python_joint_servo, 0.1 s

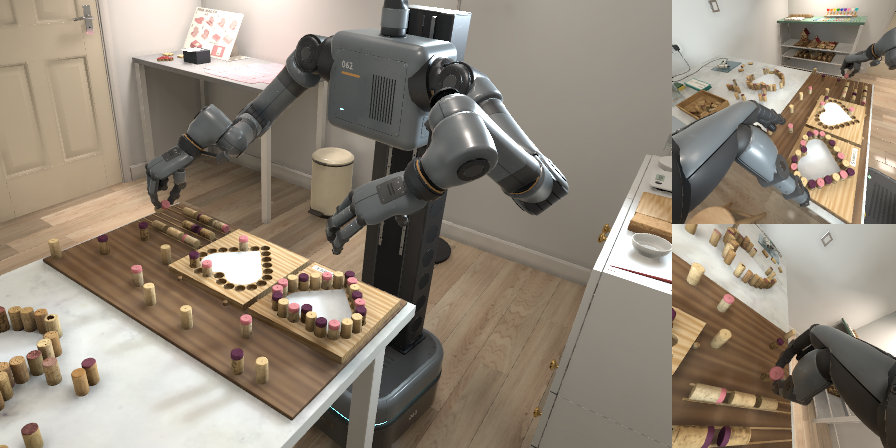R joints 11 43 -29 120 2 -85 51, 547 -265 119, 6 -21 -98, 97 -20 11, 6, tips 16 30 123, 25 61 125, 6 44 67, -13 41 58. L joints 21 60 8 101 99 -97 3, 512 329 282, -36 -36 -86, -82 57 10, 96, tips 17 13 122, 29 -106 123, 6 -107 125, -18 -107 121. Torso joints 631. Base. Camera 1107 771 675, -67 -58 -47, -68 74 6
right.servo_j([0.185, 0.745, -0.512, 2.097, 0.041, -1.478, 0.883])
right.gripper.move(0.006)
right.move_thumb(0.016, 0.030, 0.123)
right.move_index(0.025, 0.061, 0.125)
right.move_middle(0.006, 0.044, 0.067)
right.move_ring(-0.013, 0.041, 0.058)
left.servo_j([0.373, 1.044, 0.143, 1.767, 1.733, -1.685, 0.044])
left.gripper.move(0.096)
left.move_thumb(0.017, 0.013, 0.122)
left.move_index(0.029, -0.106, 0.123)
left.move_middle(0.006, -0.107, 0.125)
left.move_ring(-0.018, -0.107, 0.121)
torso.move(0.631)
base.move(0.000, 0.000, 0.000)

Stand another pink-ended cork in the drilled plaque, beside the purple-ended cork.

right.servo_j([0.149, 0.627, -0.415, 2.111, 0.183, -1.401, 0.977])
right.gripper.move(0.000)
right.move_thumb(0.018, 0.039, 0.120)
right.move_index(0.024, 0.052, 0.122)
right.move_middle(0.006, 0.044, 0.065)
right.move_ring(-0.013, 0.042, 0.057)
left.servo_j([0.373, 1.044, 0.144, 1.767, 1.734, -1.685, 0.044])
